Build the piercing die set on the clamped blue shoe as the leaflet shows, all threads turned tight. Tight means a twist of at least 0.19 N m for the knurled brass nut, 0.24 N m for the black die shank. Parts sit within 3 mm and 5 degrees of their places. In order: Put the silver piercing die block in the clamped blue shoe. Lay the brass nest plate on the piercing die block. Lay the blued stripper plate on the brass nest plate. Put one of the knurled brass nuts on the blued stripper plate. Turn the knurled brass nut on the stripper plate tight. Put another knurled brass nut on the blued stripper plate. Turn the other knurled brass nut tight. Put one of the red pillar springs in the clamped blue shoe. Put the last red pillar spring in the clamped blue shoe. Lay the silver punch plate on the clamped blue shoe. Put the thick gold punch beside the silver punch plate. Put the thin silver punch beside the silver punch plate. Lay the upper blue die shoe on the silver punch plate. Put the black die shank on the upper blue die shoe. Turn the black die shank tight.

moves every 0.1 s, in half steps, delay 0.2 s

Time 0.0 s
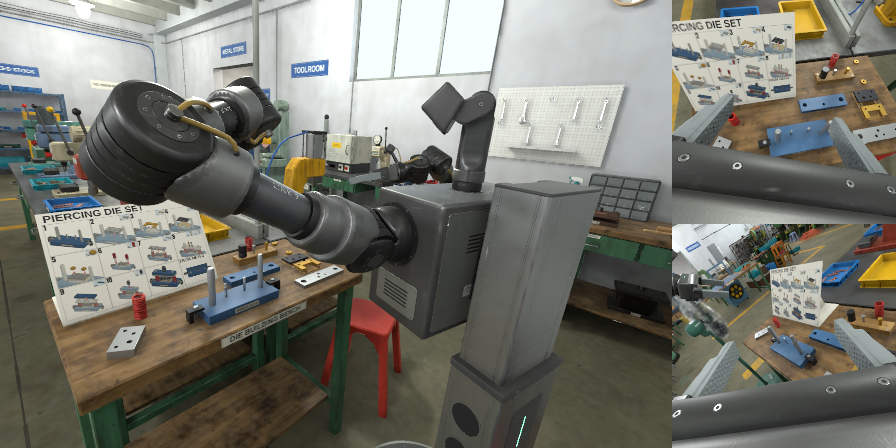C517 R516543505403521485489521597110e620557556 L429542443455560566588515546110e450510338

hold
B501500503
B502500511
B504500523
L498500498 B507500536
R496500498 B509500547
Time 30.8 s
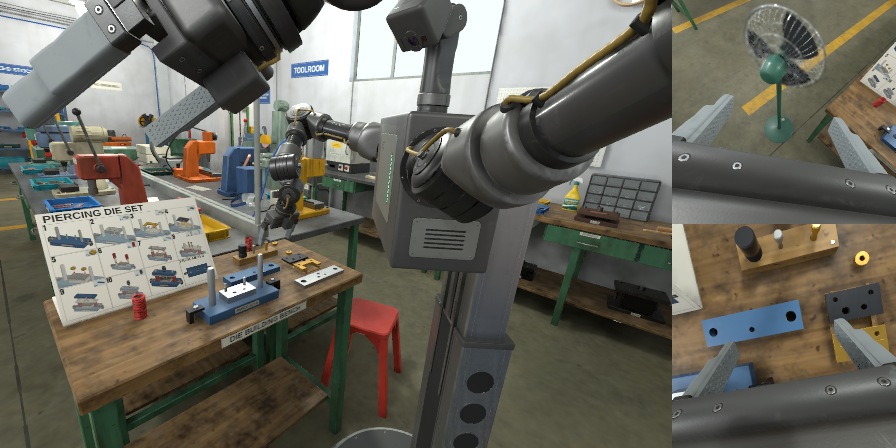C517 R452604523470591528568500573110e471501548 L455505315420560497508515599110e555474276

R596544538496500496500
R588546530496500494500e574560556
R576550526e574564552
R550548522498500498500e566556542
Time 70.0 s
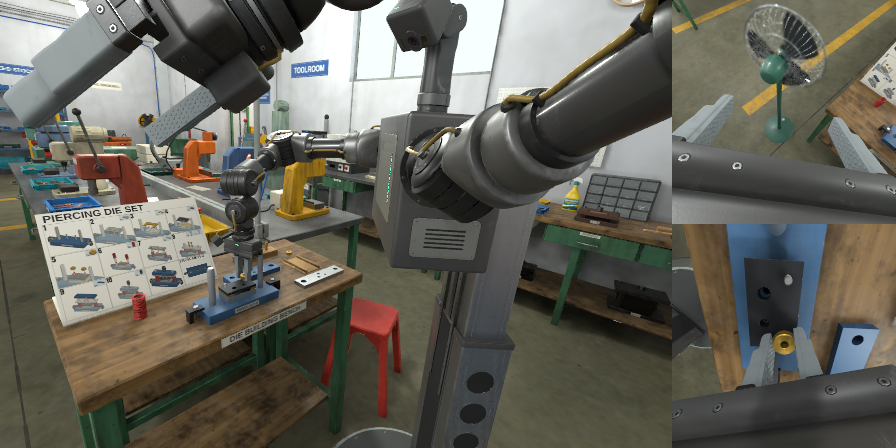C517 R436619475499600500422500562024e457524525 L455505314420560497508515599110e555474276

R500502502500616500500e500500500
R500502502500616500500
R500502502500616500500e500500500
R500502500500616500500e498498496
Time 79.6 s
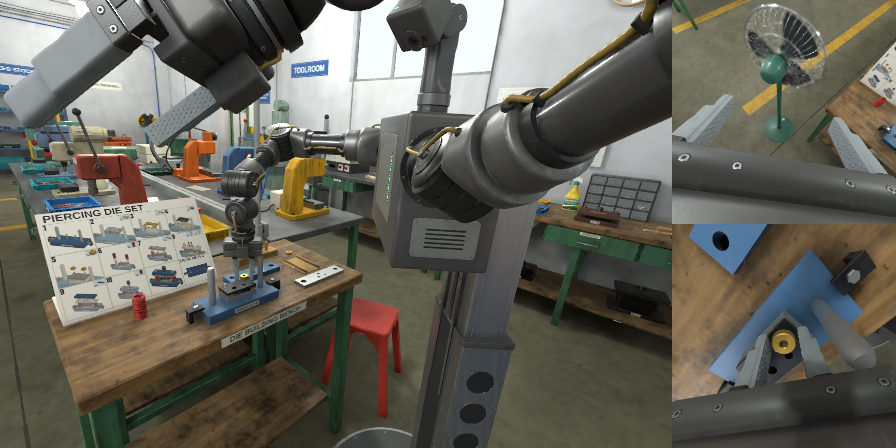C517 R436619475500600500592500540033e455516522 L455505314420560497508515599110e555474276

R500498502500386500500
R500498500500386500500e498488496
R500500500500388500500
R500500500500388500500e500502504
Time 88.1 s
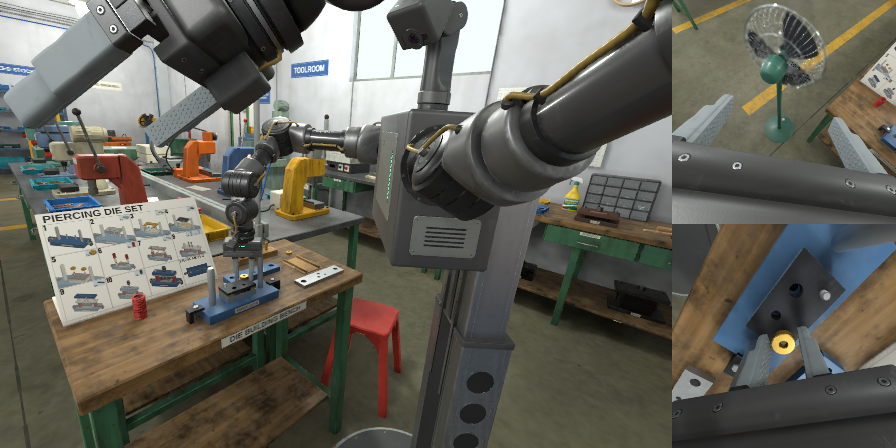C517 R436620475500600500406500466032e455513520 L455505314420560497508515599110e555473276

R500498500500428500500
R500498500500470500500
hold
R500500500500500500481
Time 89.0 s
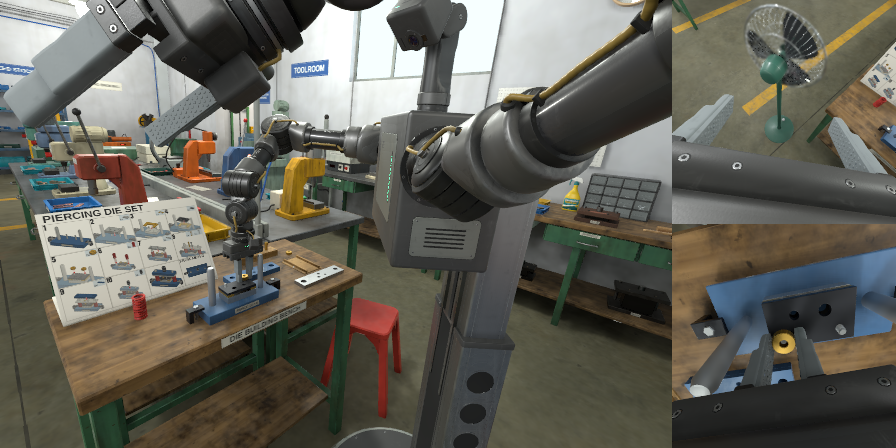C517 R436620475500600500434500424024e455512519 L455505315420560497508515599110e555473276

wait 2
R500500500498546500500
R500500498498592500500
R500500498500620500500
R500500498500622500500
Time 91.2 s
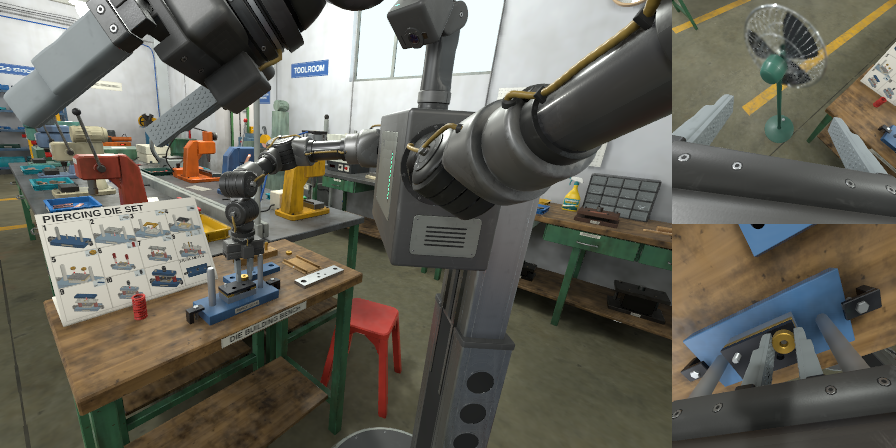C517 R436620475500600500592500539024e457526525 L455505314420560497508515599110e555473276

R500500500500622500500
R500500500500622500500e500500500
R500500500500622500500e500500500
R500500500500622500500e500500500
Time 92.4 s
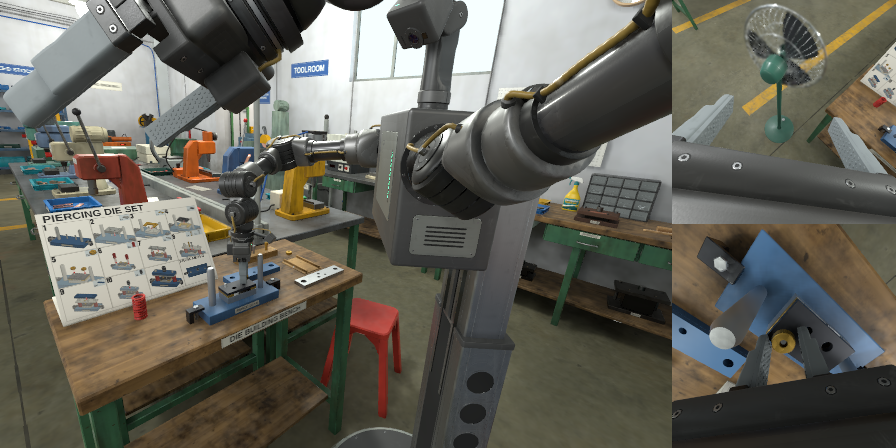C517 R436620475500600500517500402032e457526525 L455505314420560497508515599110e555473276

R502500500500392500500
R500500500500386500500e494474492
R500500502500386500500
R498498502500386500500
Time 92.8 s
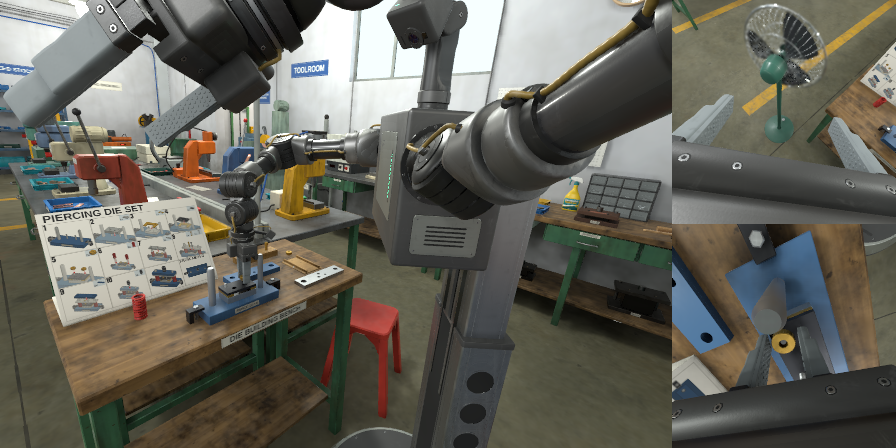C517 R436620475500600500573500432032e457524524 L455505314420560497508515599110e555473276

R502500500500384500500
R500500500500384500500e494476488
R500500500500388500500
R500498500500388500500
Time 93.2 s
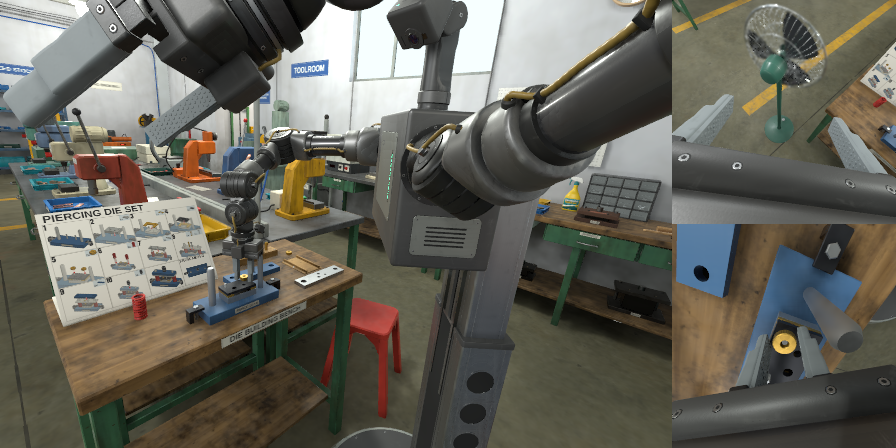C517 R436620475500600500600500493032e456520523 L455505314420560497508515599110e555473276

R502500500500386502500
R500500500500386502500e496478490
R500500502500386500500
R500498500500386500500e498490496
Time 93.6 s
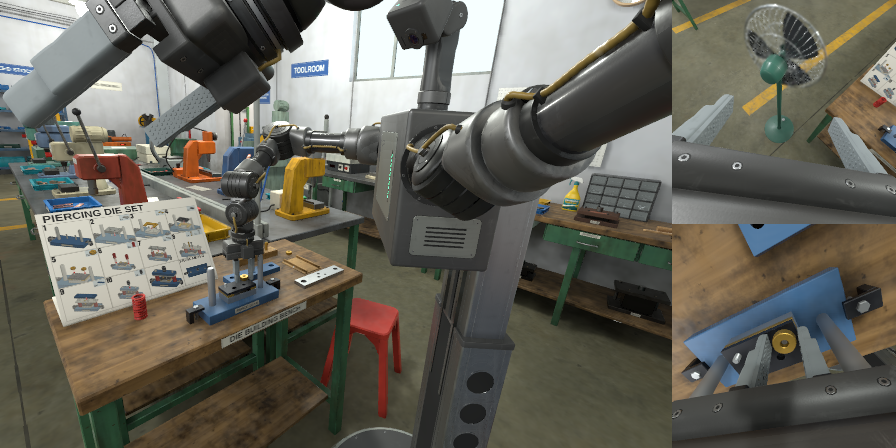C517 R436620475499600500577500564032e455516521 L455505314420560497508515599110e555473276

R500498500500386500500
R500500500500386500500e500506506
R500502500500384500500
R500500500500386500500
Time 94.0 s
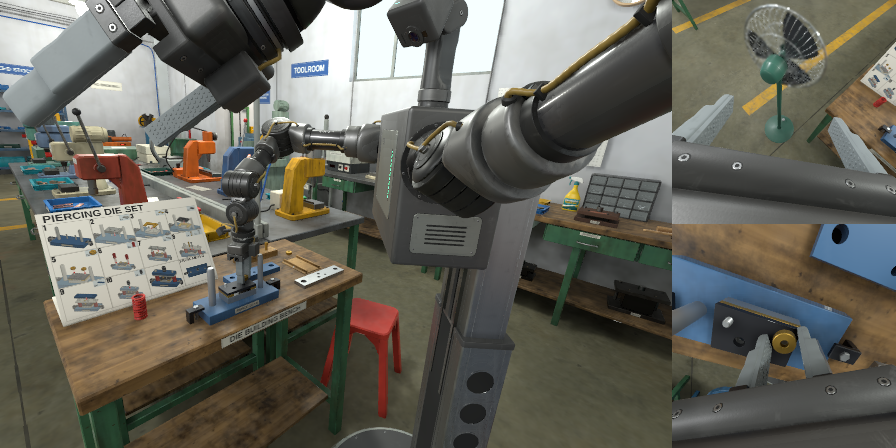C517 R436620475499600500510500599032e455513520 L455505314420560497508515599110e555473276

R498498500500384502500e500498502
R500500500500386502500
R502500500500386500500e502510506
R500500500500386500500
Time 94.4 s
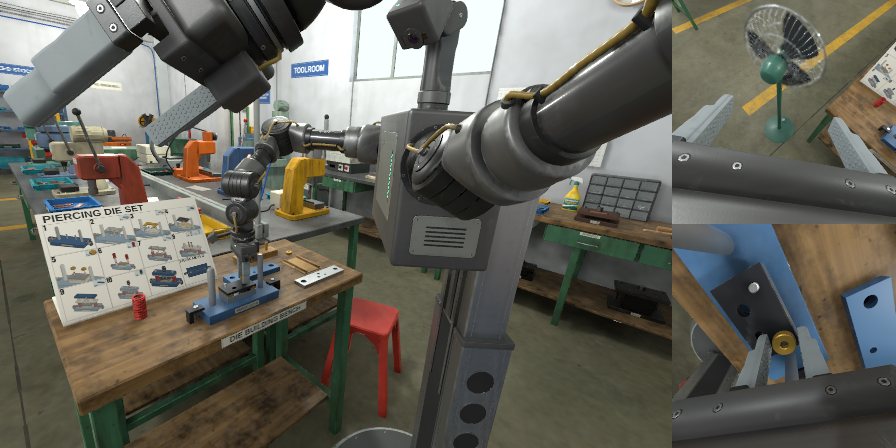C517 R436620475499600500438500578032e455513520 L455505314420560497508515599110e555473276

R500500500500386500500e500504504
R500500500500386500500
R502500500500386500500e500498500
R500500500500386500500e500502500
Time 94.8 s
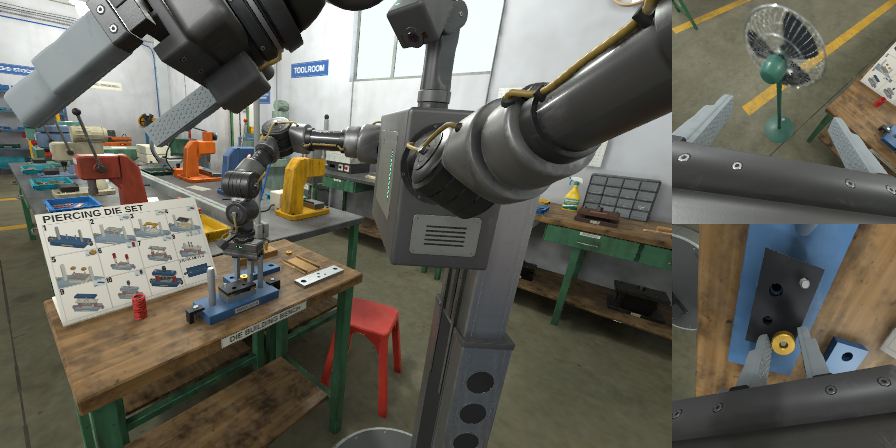C517 R436620475500600499400500503032e455514520 L455505314420560497508515599110e555473276

R500500502500386500500
R500498500500394500500
R500500500500428500500
hold
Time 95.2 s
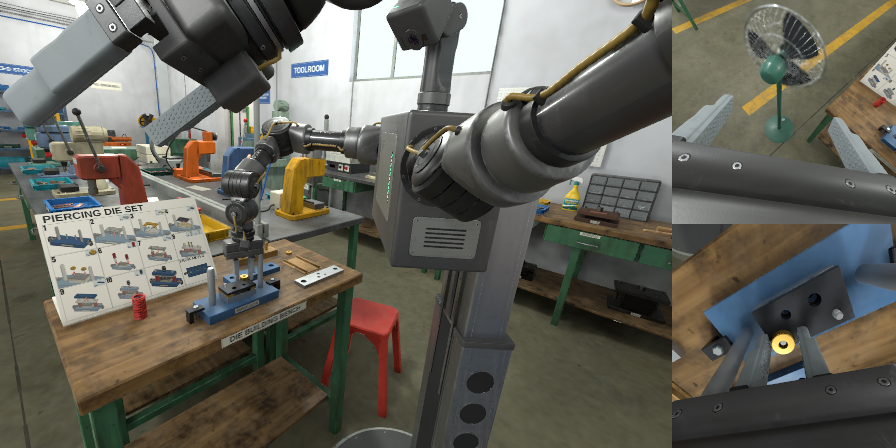C517 R436620475500600499420500440032e455513520 L455505314420560497508515599110e555473276

R500500500
R500500500500500500481
hold
hold
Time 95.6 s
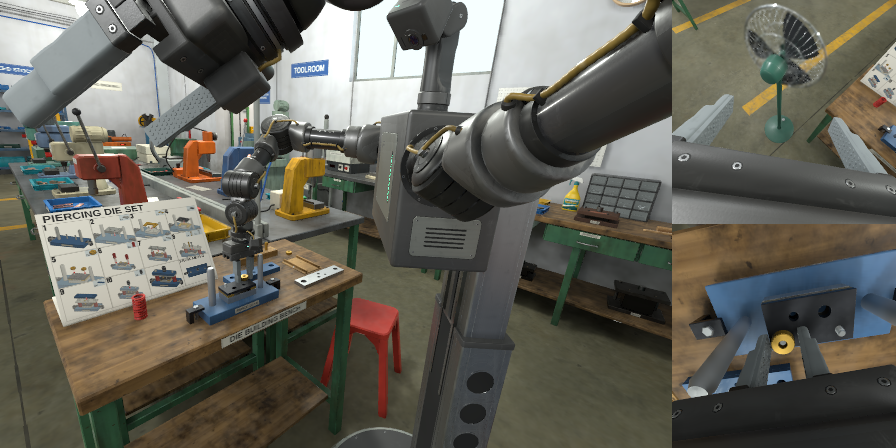C517 R436620475500600499435500424032e455512519 L455505314420560497508515599110e555473276

hold
R500500500
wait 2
R500500500500544500500
R500500500500586500500
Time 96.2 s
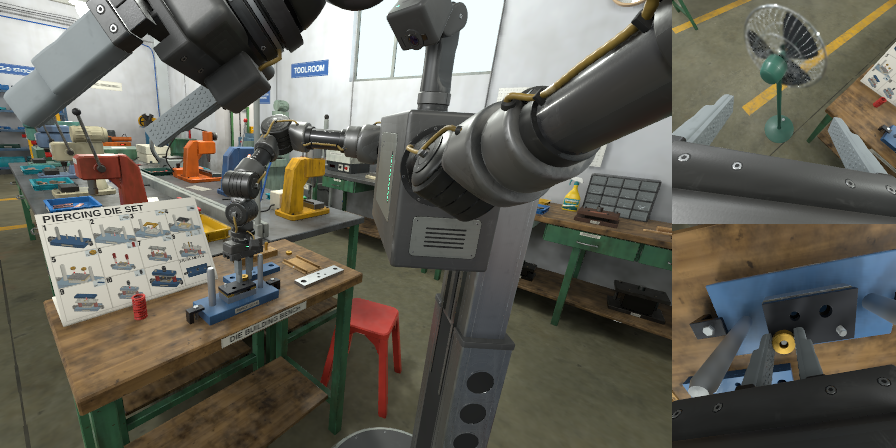C517 R436620475500600500435500424024e455512519 L455505314420560497508515599110e555473276

R500500500500612500500
R500500500500616500500
R500500500500614500500
R500500500500614500500
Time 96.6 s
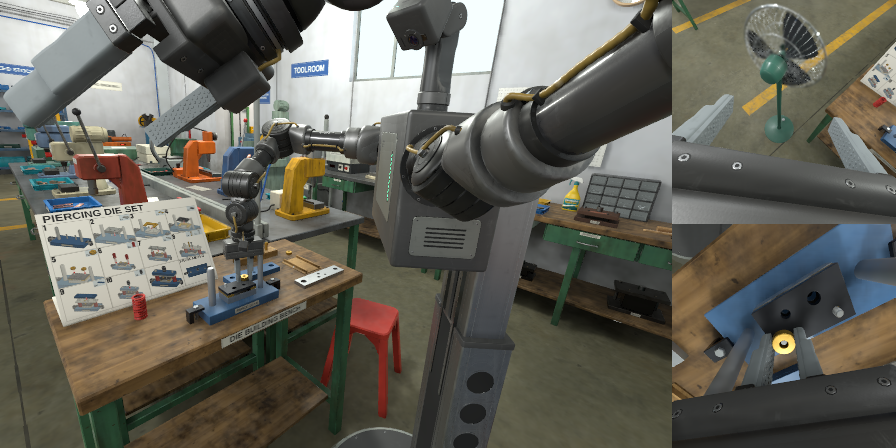C517 R436620475500600500405500469024e455516522 L455505315420560497508515599110e555473276

R500500500500614500500
R498500500500616500500
R498500500500616500500
R498500500500614500500
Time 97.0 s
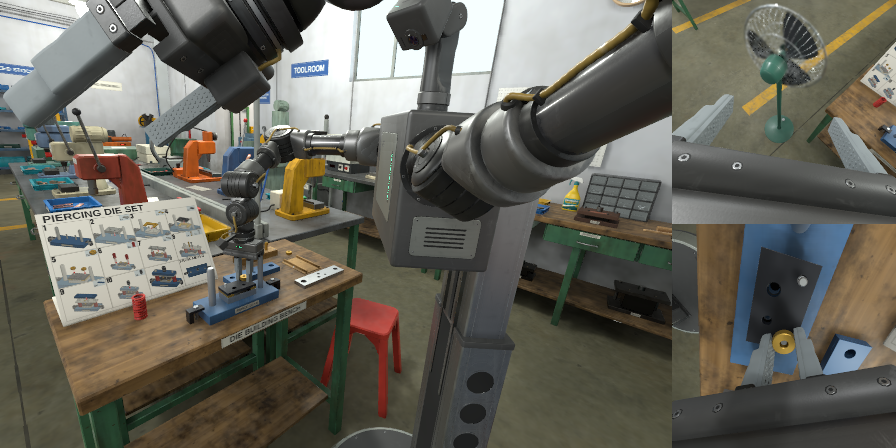C517 R436620475500600500410500544024e456521524 L455505314420560497508515599110e555473276

R498500500500614500500e504518504
R498500500500616500500
R498500500500616500500
R498500500500614500500e504514506
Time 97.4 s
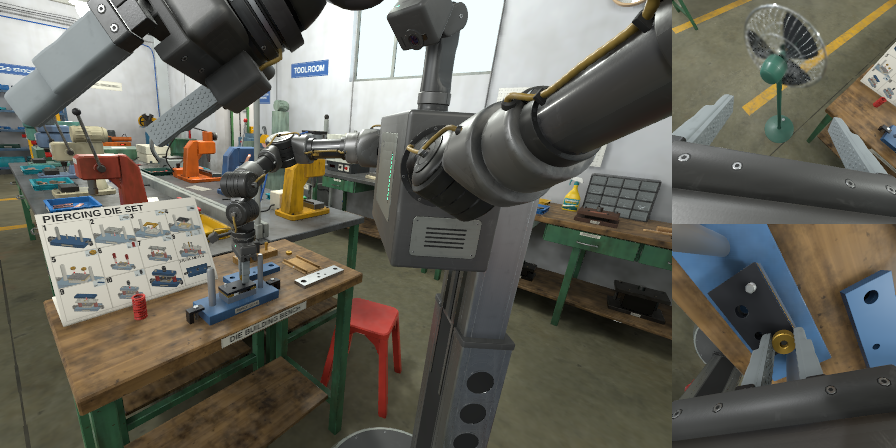C517 R436620475499600500467500594024e457525525 L455505314420560497508515599110e555473276

R498500500500614500500e500500500
R498500500500612500500e498494498
R498500500500594500500
R498500500500572500500
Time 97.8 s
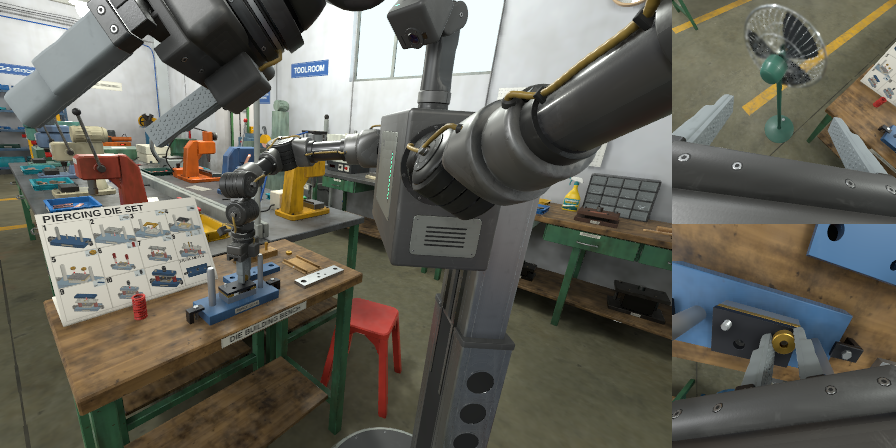C517 R436620475499600500534500594024e458527525 L455505314420560497508515599110e555473276

R500500500500560500500e500496500
R500500500500556500500e498486498
R500500500500556500500
R500500500500556500500
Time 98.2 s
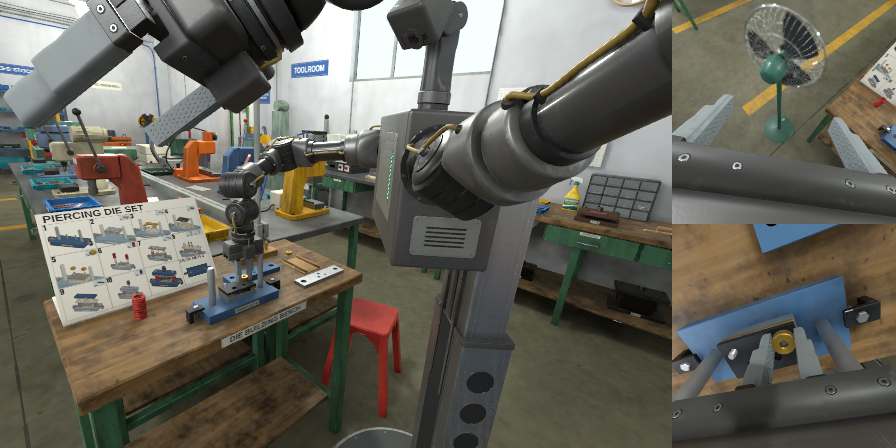C517 R436620475500600501578500563024e458527525 L455505314420560497508515599110e555473276

R500500500500556500500
R500500500500556500500
R500500500500556500500e498490498
R500500500500556500500
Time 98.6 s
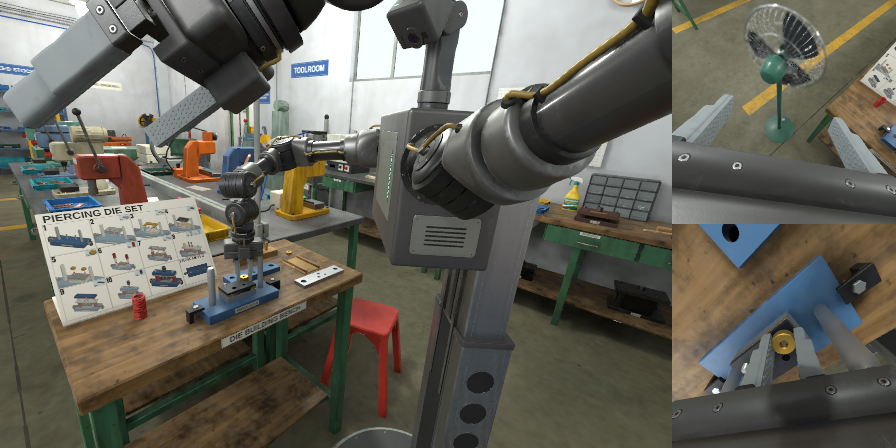C517 R436620475500600501596500529024e457527525 L455505314420560497508515599110e555473276

R500500500500556500500e500492502
R500500500500556500500
R500500500500556500500
R500500500498558500500
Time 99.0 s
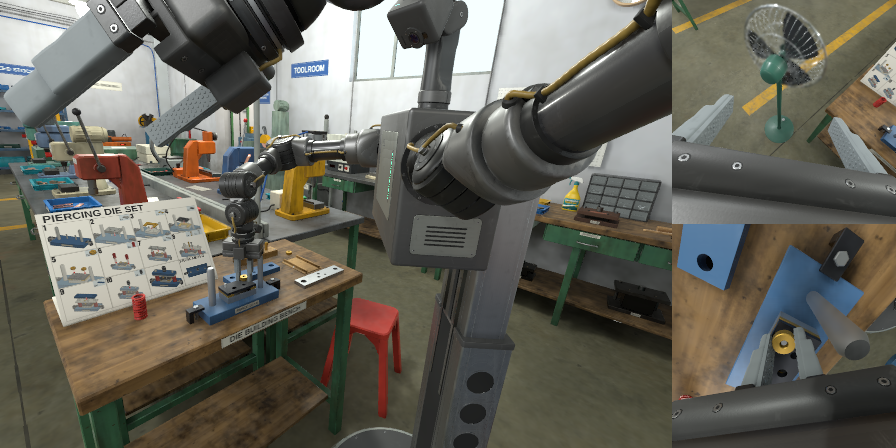C517 R436620475500600501599500486024e457526525 L455505314420560497508515599110e555473276

R500500500500558500500e498490498
R500500500500554500500
R500500500500542500500
R500500500500490500500
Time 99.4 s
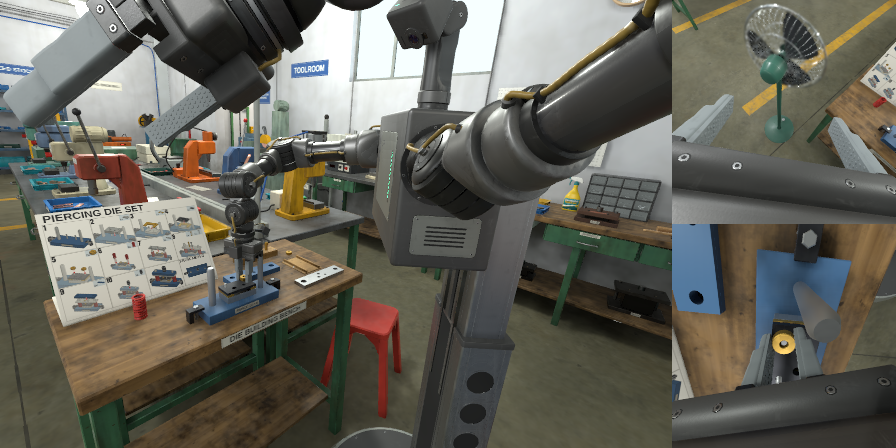C517 R436620475500600500587500451024e457526525 L455505315420560497508515599110e555473276

hold
hold
hold
hold
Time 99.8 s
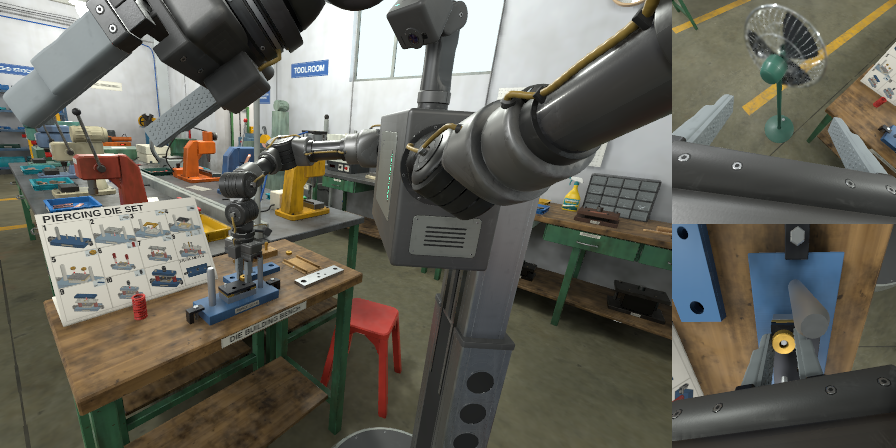C517 R436620475500600500587500450024e457526525 L455505314420560497508515599110e555473276

R500500500500508500500
R500500500500516500500
R500500500500524500500
R500500500500522500500
R500500500500516500500
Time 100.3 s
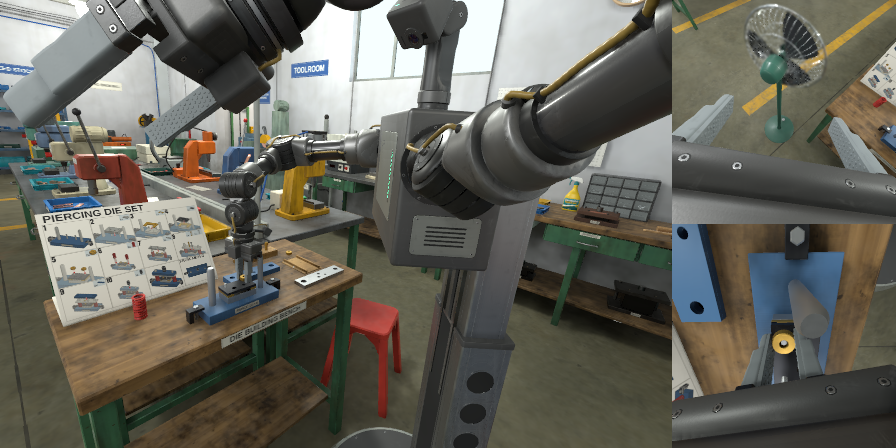C517 R436620475500600500584500445024e457526525 L455505314420560497508515599110e555473276

hold
hold
R500500500500502500510
R500500500500502500508
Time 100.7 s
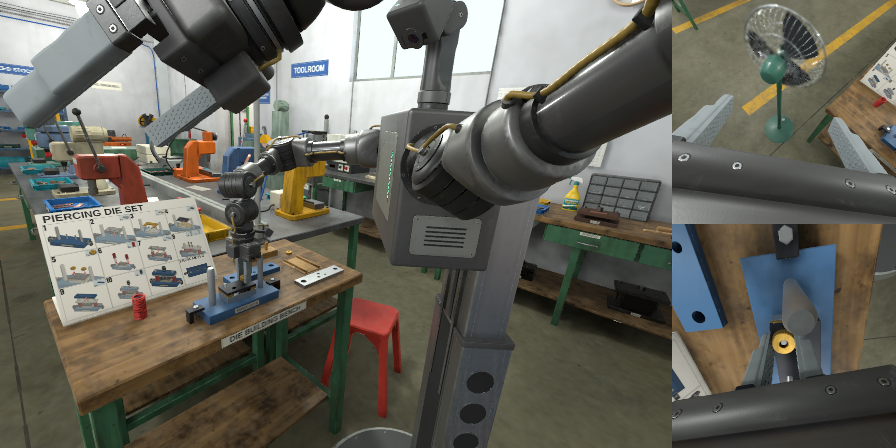C517 R436620475500600500579500439024e457527525 L455505314420560497508515599110e555473276

hold
hold
hold
hold
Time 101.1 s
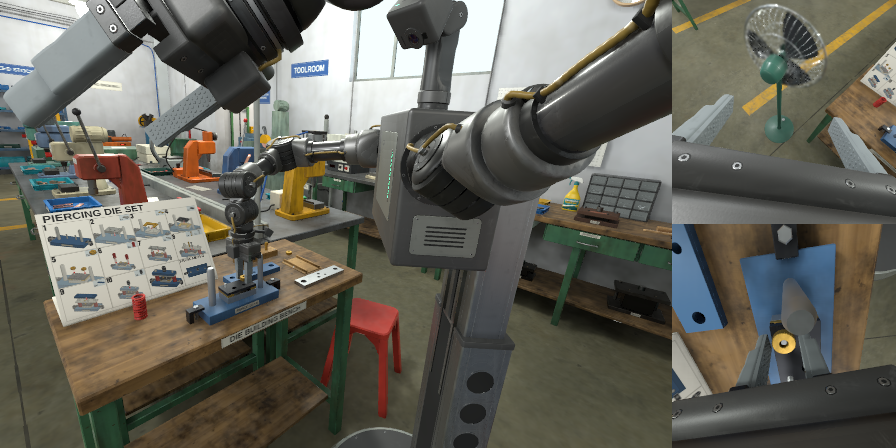C517 R436620475500600500578500438032e457527525 L455505314420560497508515599110e555473276

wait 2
R500490500
R500478500e498472502
R500456502e496448502
R500436504500498500513e496436504
R504412512500492500500e504414514
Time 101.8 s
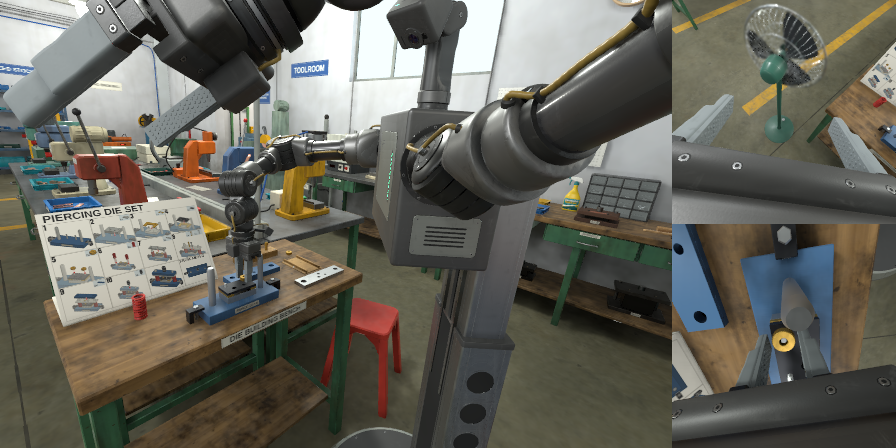C517 R436618475500600500578500438032e457522525 L455505315420560497508515599110e555473276

R508398524500484500500e512394520
R512398550500472500500e528388540
R518410574500460498500e544410564
R524436594500450498500e554442578
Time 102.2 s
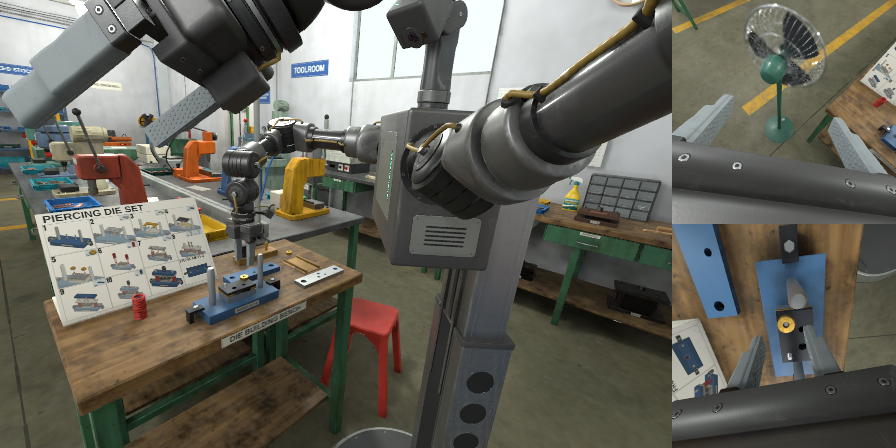C517 R436603477500600500582501442045e458509528 L455505314420560497508515599110e555473276

R526460602500444498500
R525486606500440500500
R523498606500440500500
R525512604500440500500
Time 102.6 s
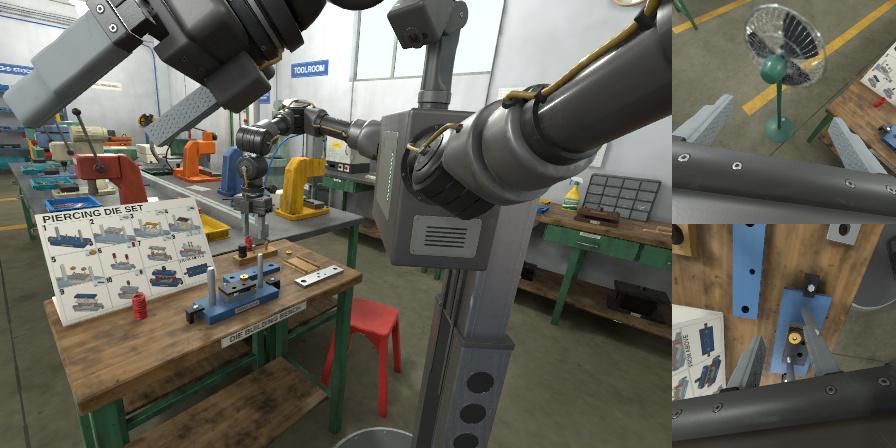C517 R440589493500600500595500470045e467496542 L455505314420560497508515599110e555473276

R525518604500440500500
R527528604500440500500
R526534602502442500500
R527542604502440500500
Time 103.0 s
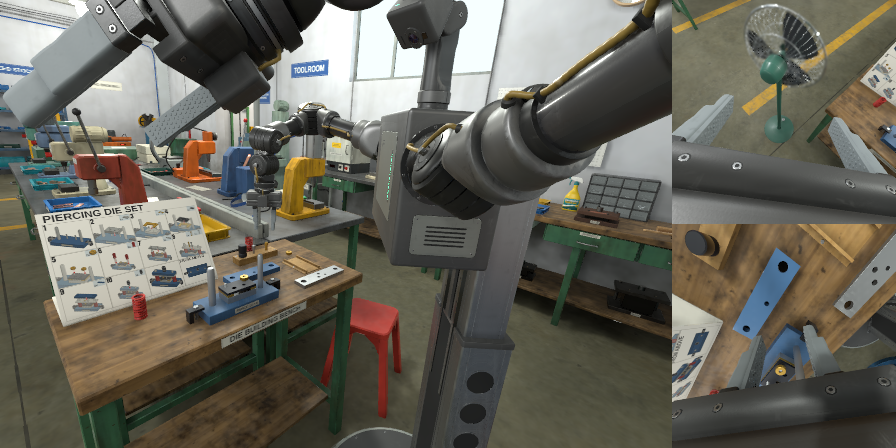C517 R445591514500600500599500511045e480497558 L455505314420560497508515599110e555473276

R526544602500442500500
R524548600500444500500
R524554600500444500500
R524560598500444500500e556546536
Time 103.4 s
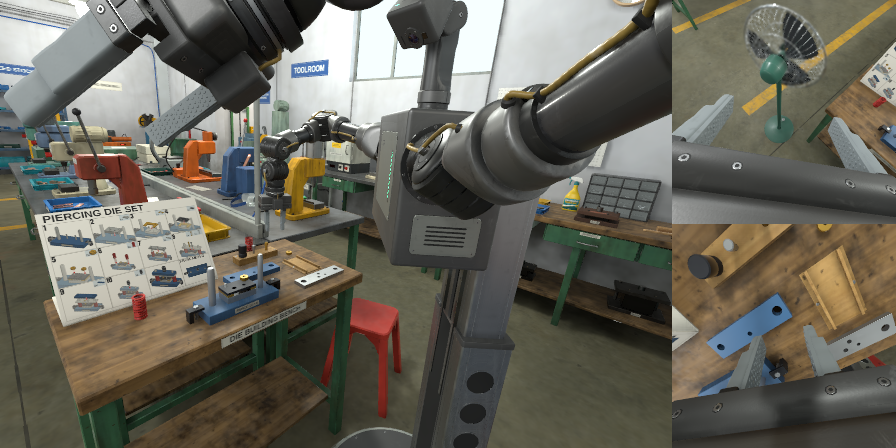C517 R450599537500600500585500553045e495504571 L455505314420560497508515599110e555473276

R524564596500444502500e552552530
R524568590502448502500e542548522
R520570580502454502500e526536512
R516566560502466500500e512532504
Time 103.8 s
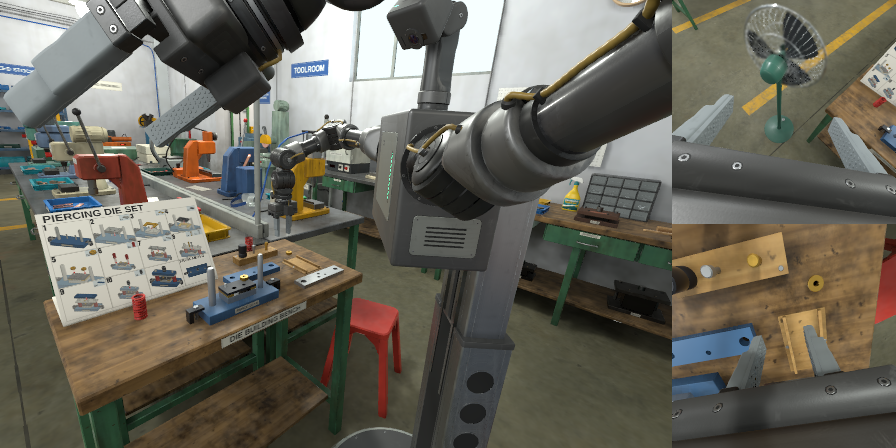C517 R454610553501600499564500577045e503511575 L455505314420560497508515599110e555473276

R510556540500476500500e500524500
R504540520500486502500
R500524508500494502500
R500510502
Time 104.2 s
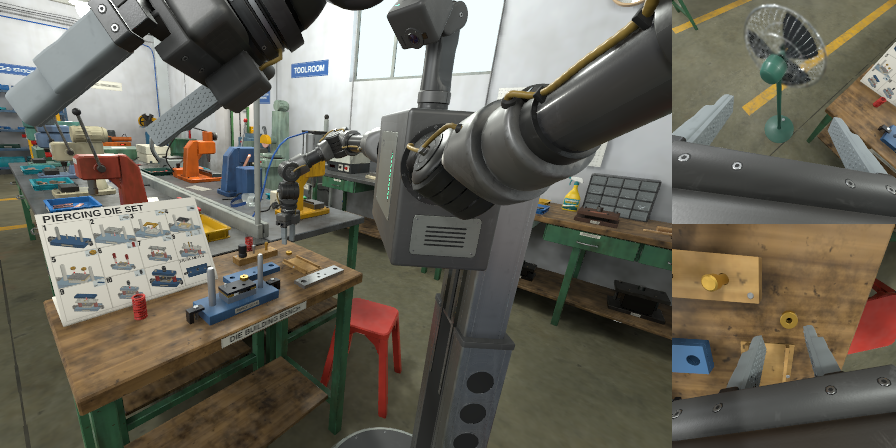C517 R458624567501600500541500591045e506518577 L455505315420560497508515599110e555473276

hold
hold
R500504498
R500512498
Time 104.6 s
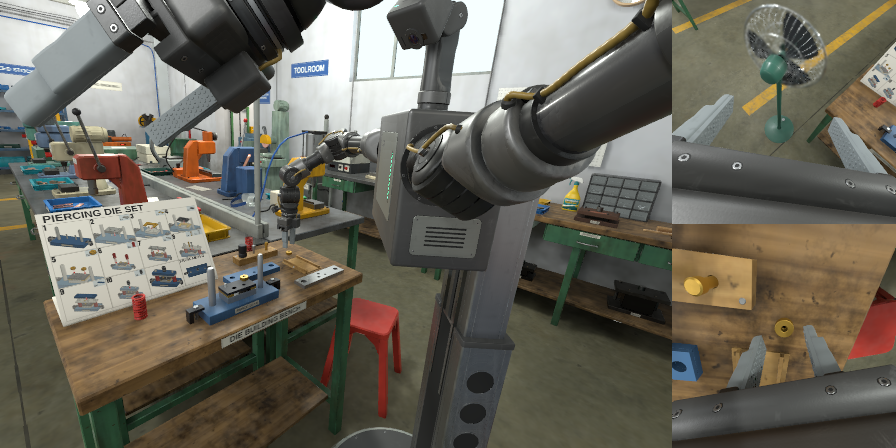C517 R458626568500600500540500592045e506519577 L455505315420560497508515599110e555473276

R500522500
R500530502
R500534500
R500534500
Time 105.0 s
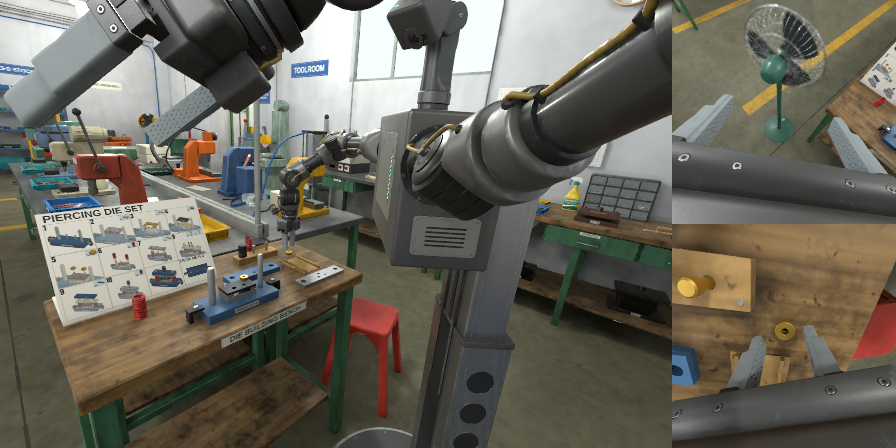C517 R458629567500600500540500592045e505520576 L455505314420560497508515599110e555473276

R500526500
R500516500
R500508500
hold
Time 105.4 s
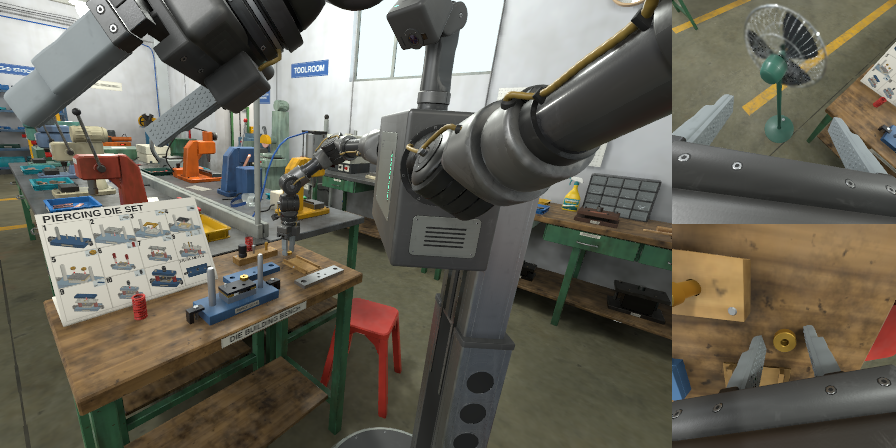C517 R458635567500600500540500592045e502524575 L455505315420560497508515599110e555473276

hold
R500498500500500500460
R500498500500500500460
R500500500500500500460
R500500500500500500460
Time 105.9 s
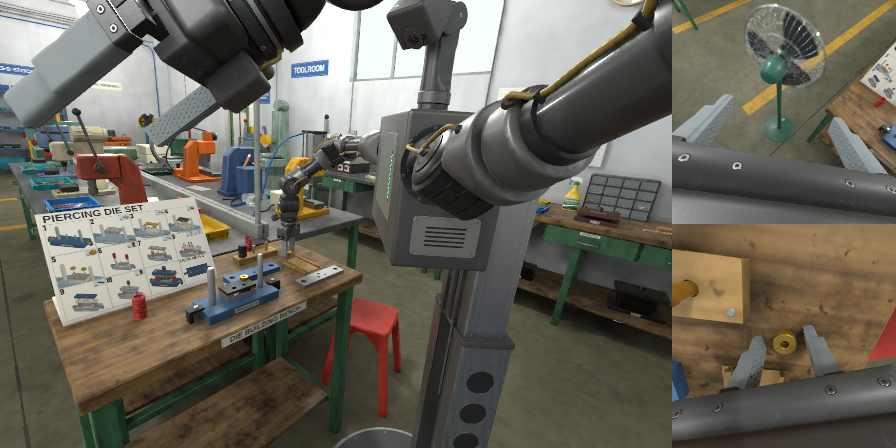C517 R458635567500600500540500592045e502524575 L455505315420560497508515599110e555473276

hold
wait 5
R502490500
R500480498
R498466496500498500500
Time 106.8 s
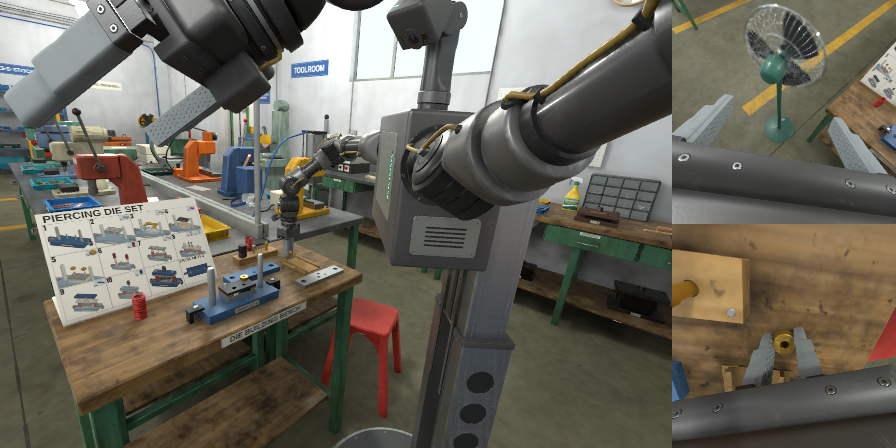C517 R458635567500600500540500592024e502524575 L455505315420560497508515599110e555473276

R496456488500492500500e510484506
R488446464500476500500e506486504
R482444440500460500500e486480496
R474448420500446500500
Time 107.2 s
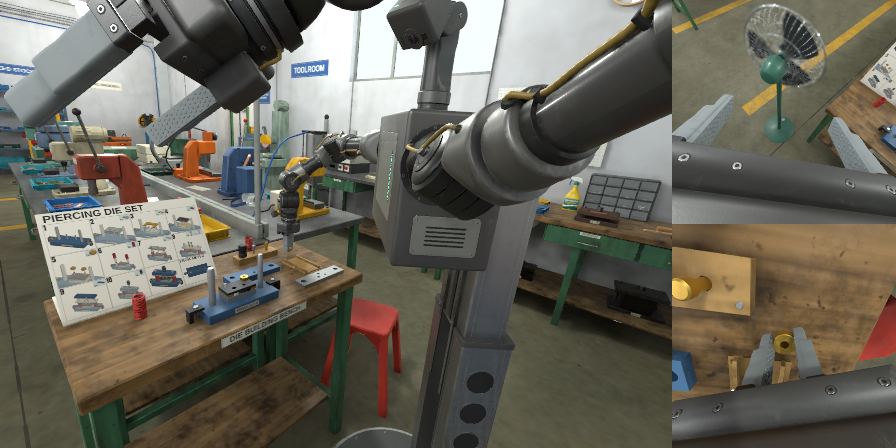C517 R457630567500600500538500593024e504521576 L455505315420560497508515599110e555473276

R470454410500440500500
R470462404500436498500
R468466404500436498500
R470470404500436498500
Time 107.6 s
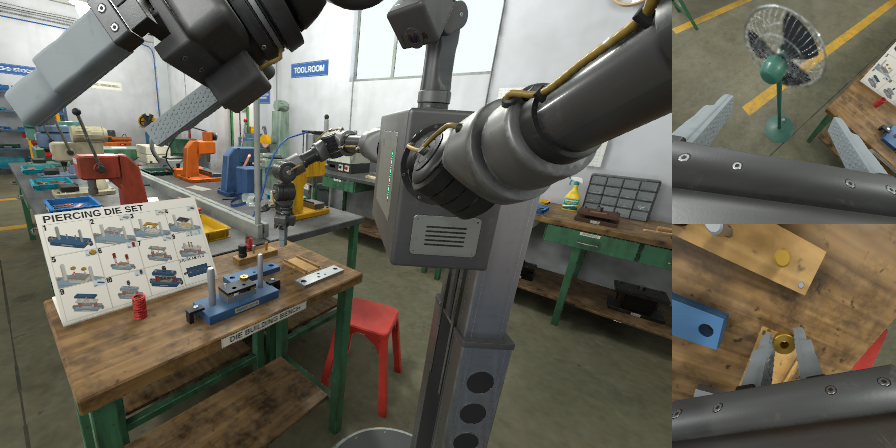C517 R452619550500600500501500600024e497516573 L455505314420560497508515599110e555473276

R470474406500436500500
R468476404500436500500
R468480404500436500500e434480448
R470482404498436500500e434478440
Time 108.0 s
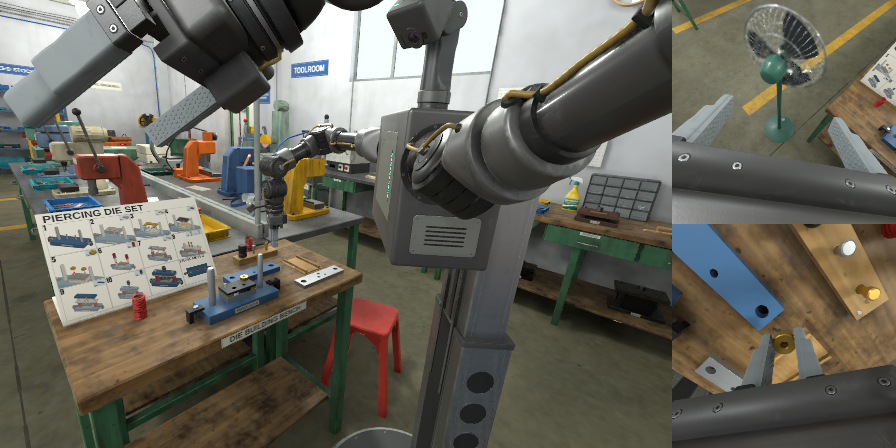C517 R447613532500600501458499591024e485514564 L455505315420560497508515599110e555473276

R470482404498434500500e436478436
R470484404500434500500e438484434
R468486404500436500500
R468488402500436500500
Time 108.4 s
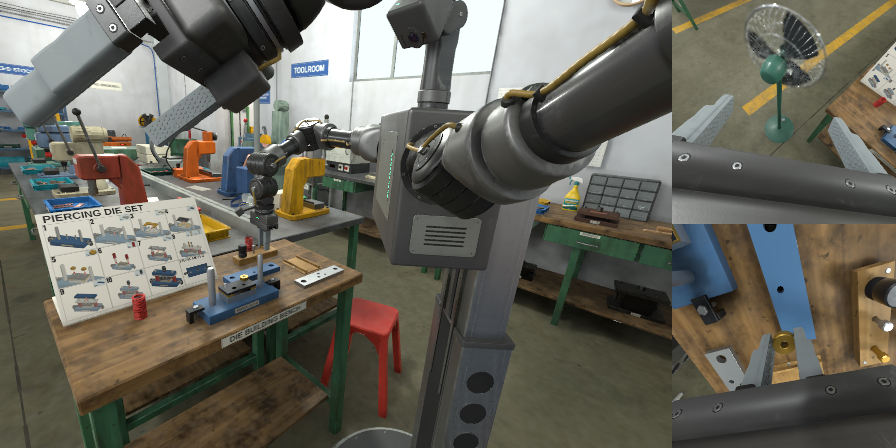C517 R441609513500600500423500564024e473510552 L455505314420560497508515599110e555473276

R468492404500436500500
R468492404500436500500
R468494404498436500500
R468500404498434500500
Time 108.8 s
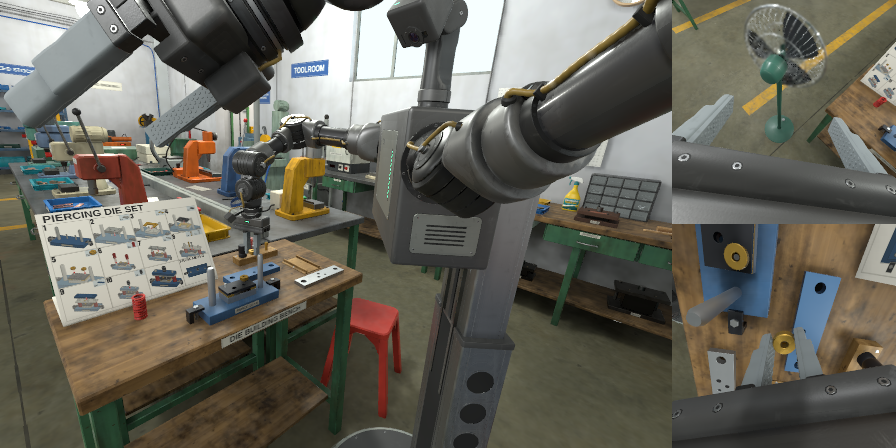C517 R435607494500600501403500526024e462508536 L455505314420560497508515599110e555473276

R470506406500436500500
R472514408500438500500
R474520416500444502500
R480526438500458502500
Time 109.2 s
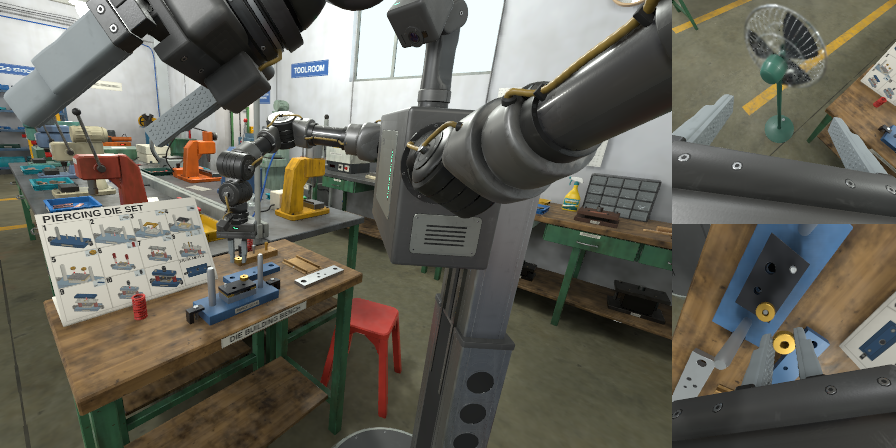C517 R429608475500600501402500482024e454508518 L455505315420560497508515599110e555473276

R486526460500472500500
R494522482500486500500
R498516492
hold
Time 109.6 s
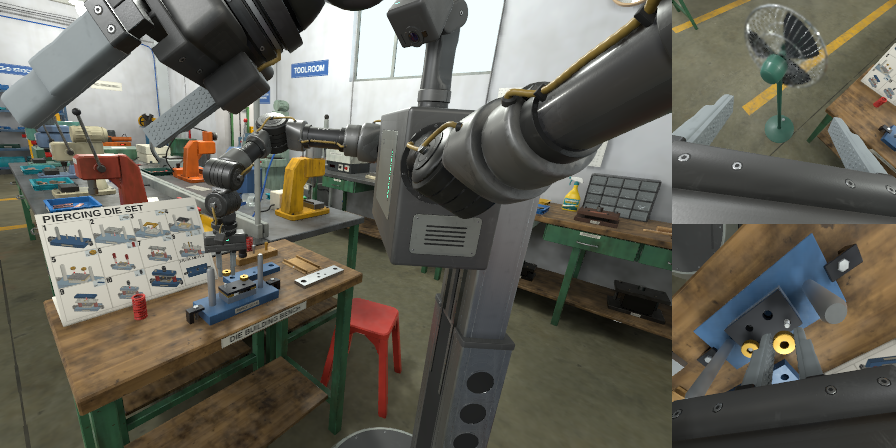C517 R426612464500600501409500458024e452511509 L455505314420560497508515599110e555473276

R500504500
R500500500
hold
hold
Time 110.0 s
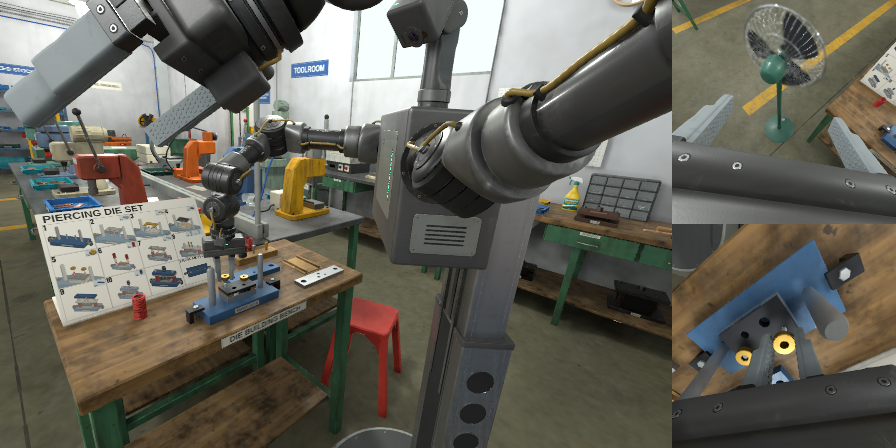C517 R425614463500600501410500456024e452512508 L455505314420560497508515599110e555473276

R500500502500498500500
R500504502
R500506500
R500506500
R500506500
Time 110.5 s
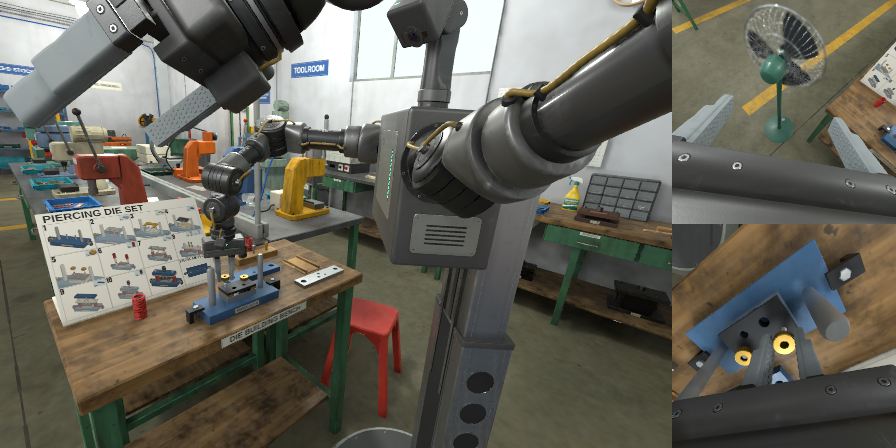C517 R425615463500600501411500455024e452512508 L455505314420560497508515599110e555473276

R500506500
R502508500
R500508502
R500508502
